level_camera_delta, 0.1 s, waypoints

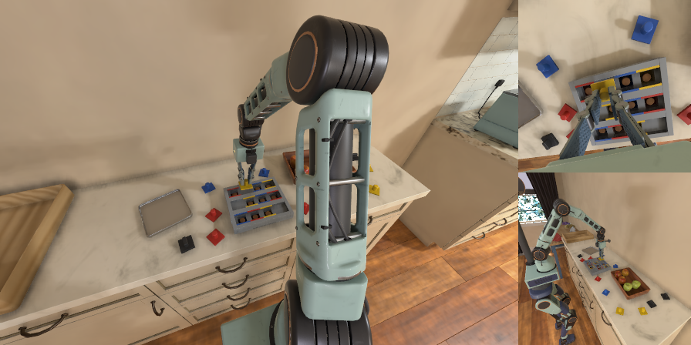R -53 540 543, -10 99 4, 95 8 31, 18. Base. Camera 637, 0 68 73, 100 0 0

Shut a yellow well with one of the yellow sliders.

R500514500501501500492 B500500500
